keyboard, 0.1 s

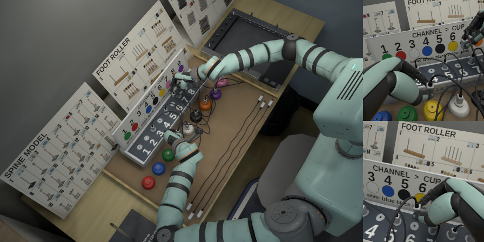R -89 1125 675, -42 80 -42, -72 -1 70, 1, tips 12 29 104, 16 47 106, 6 38 53. L -79 1150 519, 21 80 56, 93 1 -37, 0, tips 11 -30 104, 15 -48 105, 6 -38 53. Base. Camera 1273, -5 90 44, 100 5 0

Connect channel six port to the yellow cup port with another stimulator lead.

R> a2 f5 w1 k2 j1 x1 thumb 1 0 -1 L> a1 f5 i2 l1 x1
